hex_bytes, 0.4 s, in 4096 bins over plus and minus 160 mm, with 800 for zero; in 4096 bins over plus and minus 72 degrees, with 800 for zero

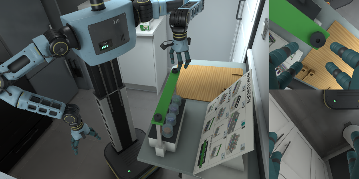R -357 767 559, 0 100 0, 81 0 59, 112, tips 19 -66 131, 19 66 131, -19 66 131, -19 -66 131. L 151 483 760, 0 100 0, -25 0 97, 48, tips 19 33 131, 19 -32 131, -19 -28 130, -19 28 130. Base. Camera 761, -9 62 78, 99 14 0

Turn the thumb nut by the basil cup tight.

8008008008008008000008008008008008008008008008008008008007734DA62C8008008008DA8008008008008008008007F180280081380F800800800
